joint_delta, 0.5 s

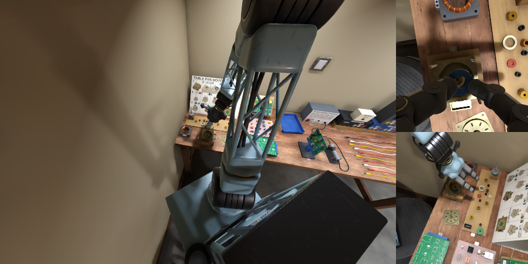R joints 34 13 1 139 38 27 -14, 472 -172 160, 24 18 -95, 61 -79 1, 12, tips 0 -18 176, 30 98 176, 0 17 178, -30 103 173. Torso joints 472. Base. Camera 4 167 836, 53 -29 -80, -49 -87 0

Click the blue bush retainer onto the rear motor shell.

R557579552517596427366488t500504499i500500500m500491497r500505496 B500500500
